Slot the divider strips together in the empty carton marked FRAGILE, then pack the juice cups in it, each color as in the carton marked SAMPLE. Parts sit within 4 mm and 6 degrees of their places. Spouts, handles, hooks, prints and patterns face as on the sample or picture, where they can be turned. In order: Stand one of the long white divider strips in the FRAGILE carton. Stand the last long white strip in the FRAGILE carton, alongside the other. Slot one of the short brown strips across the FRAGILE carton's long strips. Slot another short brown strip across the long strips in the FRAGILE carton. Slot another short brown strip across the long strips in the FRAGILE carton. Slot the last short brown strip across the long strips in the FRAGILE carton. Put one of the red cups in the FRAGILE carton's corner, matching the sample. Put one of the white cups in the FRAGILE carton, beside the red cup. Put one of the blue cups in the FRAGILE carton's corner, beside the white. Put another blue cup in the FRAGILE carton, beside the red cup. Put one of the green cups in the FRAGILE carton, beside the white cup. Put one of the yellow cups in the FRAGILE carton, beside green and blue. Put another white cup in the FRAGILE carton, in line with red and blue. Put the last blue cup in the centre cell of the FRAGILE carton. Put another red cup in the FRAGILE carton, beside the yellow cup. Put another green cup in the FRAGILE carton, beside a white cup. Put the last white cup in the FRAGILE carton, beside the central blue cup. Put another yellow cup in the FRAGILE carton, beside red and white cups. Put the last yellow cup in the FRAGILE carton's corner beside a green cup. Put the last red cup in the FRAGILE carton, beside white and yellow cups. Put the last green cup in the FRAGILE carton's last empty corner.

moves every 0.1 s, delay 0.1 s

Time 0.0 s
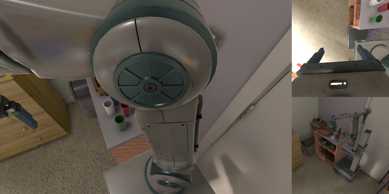C552 R411586289501600500590500543110e498520283 E474552

hold
E505501
E519502
E541504
E565507
E590509
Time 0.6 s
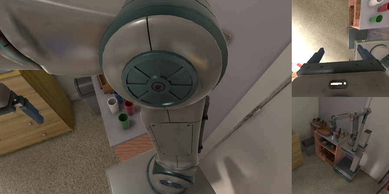C552 R415586295501600500593500537110e502520282 E478552

E613512
E633514
E651516
E665517
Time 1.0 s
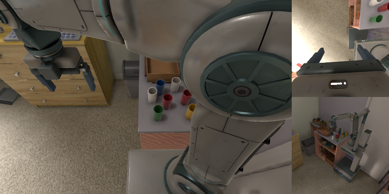C555 R449585325500600499600500494110e522519276 E503555

E675518
E681519
E683520
E681519
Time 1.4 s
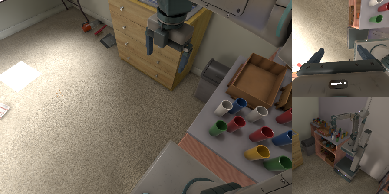C559 R522584335500600499570500429110e544518250 E545559

E675519
E664517
E650516
E632514
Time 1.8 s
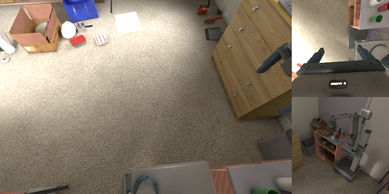C564 R584583291499600500502500400110e541517214 E589564

E611512
E587509
E561506
E536504
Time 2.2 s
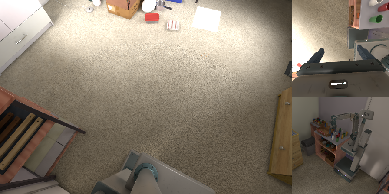C567 R599582242499600500452500412110e524516196 E619567

hold
hold
hold
hold
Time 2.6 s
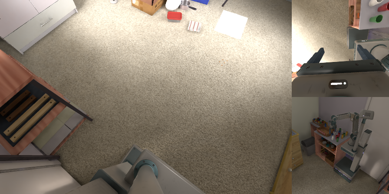C568 R599582229499600500441500419110e519516193 E626568

hold
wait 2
B494500497
B484500492
B473500485
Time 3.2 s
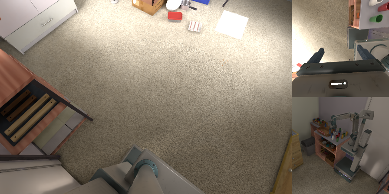C568 R599582229499600500441500419110e519516193 E626568

B463501479
B453501474
B445501471
B439502470
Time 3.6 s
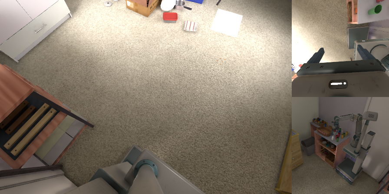C568 R599582229499600500441500419110e521516192 E626568

R500500500 B436502466
R500500499 B433502465
B433502466
B434502465
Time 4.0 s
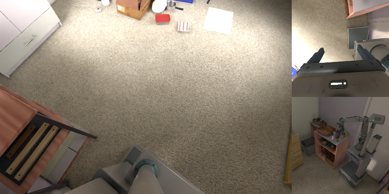C568 R599582229499600500441500419110e522516192 E626568

B438502467
B443502471
B451502475
B459501480
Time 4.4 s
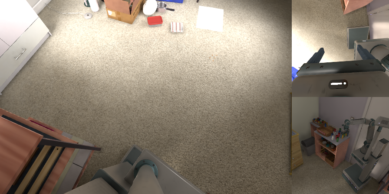C568 R599582229499600500441500419110e521516192 E626568

B469501485
R501500500 B479501490
B491501495
hold
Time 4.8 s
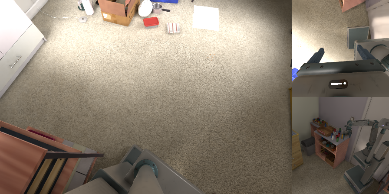C568 R599582229499600500441500419110e519516193 E626568

hold
hold
hold
hold
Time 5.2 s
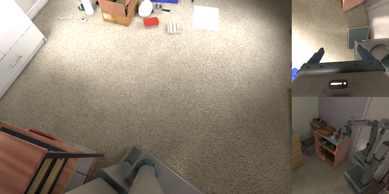C568 R599582229499600500441500419110e519516193 E626568

B500500500 E499500
E491499
E474497
E449494
E422492
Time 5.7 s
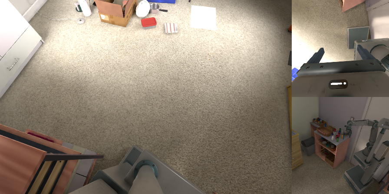C568 R599582232499600500444500417110e520516194 E624567

E396489
E373487
E353484
E338483
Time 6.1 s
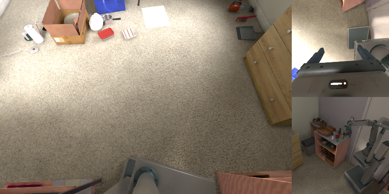C565 R593582272499600500480500402110e535516206 E602565

E328482
E324482
E325482
E332482
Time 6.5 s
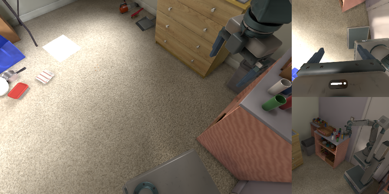C561 R547583325500600499550500413110e546517237 E560561

E344483
E361485
E382488
E406491
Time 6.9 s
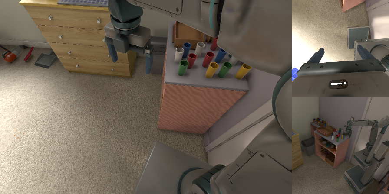C557 R478584335500600499594500465110e533518267 E521556

E434493
E462496
hold
hold
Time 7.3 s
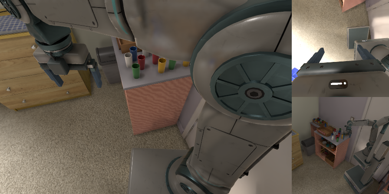C555 R445585323500600499600500498110e520519277 E501555

hold
hold
hold
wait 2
B501500505
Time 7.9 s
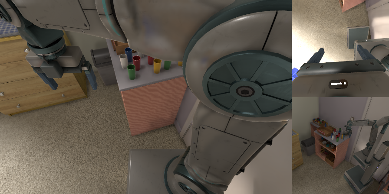C555 R443585322500600499600500500110e519519278 E500554

B502500512
B504500522
B505500530
B507500538
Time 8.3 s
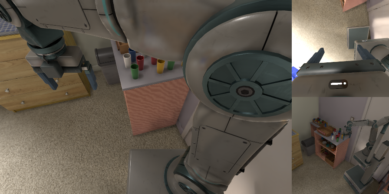C555 R443585322500600499600500500110e520519278 E500554

R500500499 B508500544
B509500551
B510501557
B511501563
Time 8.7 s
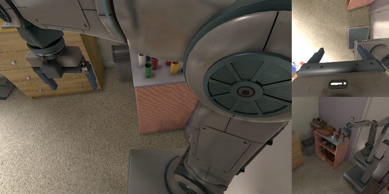C555 R443585321500600499600500500110e520519277 E500554

R499500500 B512501568
B513501572
B514501576
B514501579
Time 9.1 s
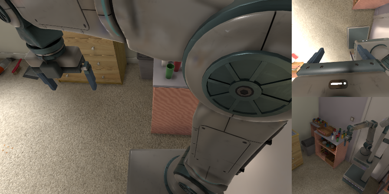C555 R443585321500600499600500500110e520519277 E500554

B514501581
B515501583
B515501584
B515501584
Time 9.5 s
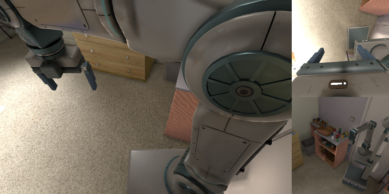C555 R443585321500600499600500500110e520519277 E500554

B515501583
B515501581
B514501578
B513501575
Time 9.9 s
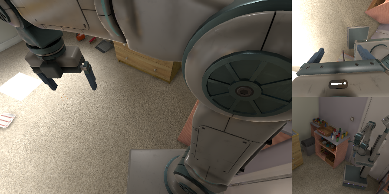C555 R443585321501600499600499500110e520519277 E500554

B512501571
B512501566
B511501560
B510501554
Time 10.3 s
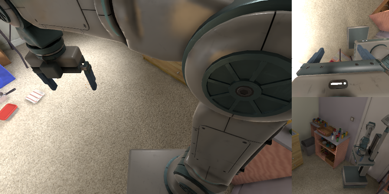C555 R443585321501600499600499500110e520519277 E500554

B508501548
B507501541
R501500500 B506501533
B505501525
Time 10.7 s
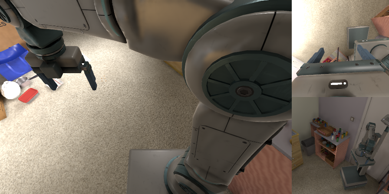C555 R443585321501600499600499500110e520519278 E500554

R501500501 B503501517
B501501509
B502501503
B506501500
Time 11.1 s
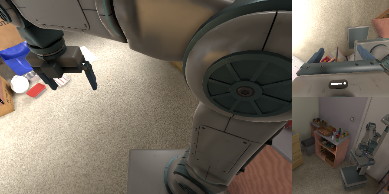C555 R443585321500600500600500500110e519519278 E500554

B513501498
B520501495
B527500492
B533500489
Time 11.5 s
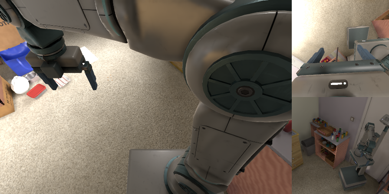C555 R443585321500600500600500500110e519519276 E500554

B539500488
B545500488
B550499486
B555499485
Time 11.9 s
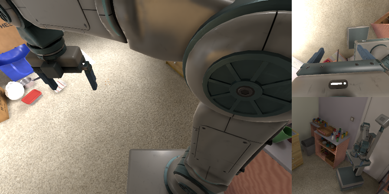C555 R443585321500600500600500500110e519519275 E500554

B559499485
B563498486
B566498485
B569498487
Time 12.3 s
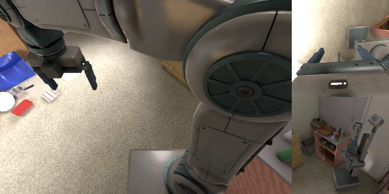C555 R443585321500600500600500500110e519519274 E500554

B571498489
B573498488
B574498489
B574498490
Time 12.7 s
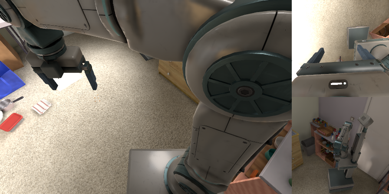C555 R443585321500600499600500500110e519519274 E500554

B573498490
B572499490
B570499491
B568499491
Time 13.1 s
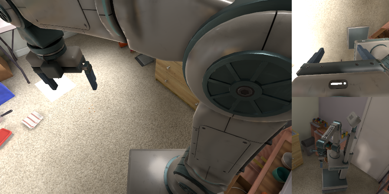C555 R443585321500600499600500500110e519519274 E500554

B565499490
B561499491
B557499492
B553499493
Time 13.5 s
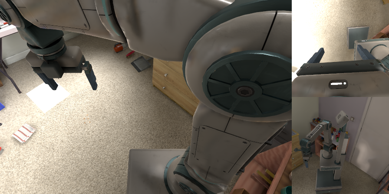C555 R443585321500600499600500500110e519519274 E500554

B548499494
B542499495
B535499496
B529500497
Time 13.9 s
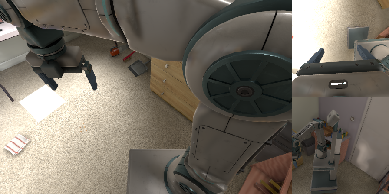C555 R443585321500600499600500500110e519519276 E500554

B523500498
B517500498
B510500498
hold
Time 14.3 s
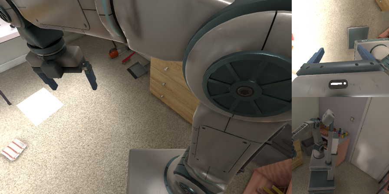C555 R443585321500600499600500500110e519519277 E500554

hold
hold
hold
B500500500
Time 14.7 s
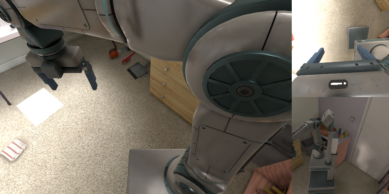C555 R443585321500600499600500500110e519519278 E500554

B501500499
B502500495
B503500489
B505500483
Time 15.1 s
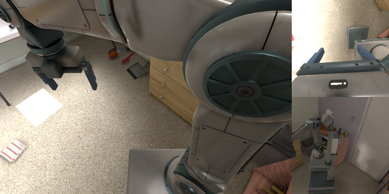C555 R443585321500600499600500500110e519519278 E500554

B507500479
B509500475
B510500470
B512500465
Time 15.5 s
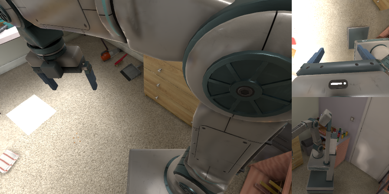C555 R443585321500600500600500500110e519519277 E500554

R501500501 B513500461
B515499456
B516499452
B517499448
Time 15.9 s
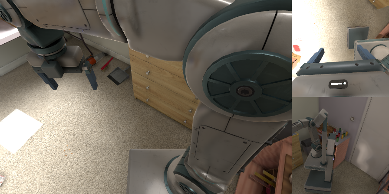C555 R443585322500600500600500500110e519519277 E500554

B518499446
B520499441
B522499437
B523499433
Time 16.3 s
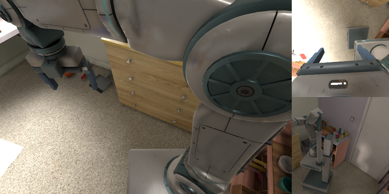C555 R443585322500600499600500500110e519519276 E500554

B523498430
B524498427
B525498425
R501500501 B526498424
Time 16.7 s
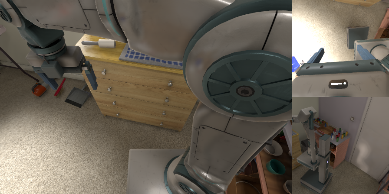C555 R443585322500600499600500500110e519519276 E500554

B527498421
B528498419
B528498417
B528497415
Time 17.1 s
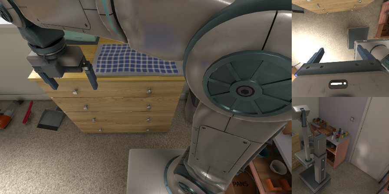C555 R444585322501600499600499500110e519519276 E500554

B529497413
B529497414
B529497415
B529497414
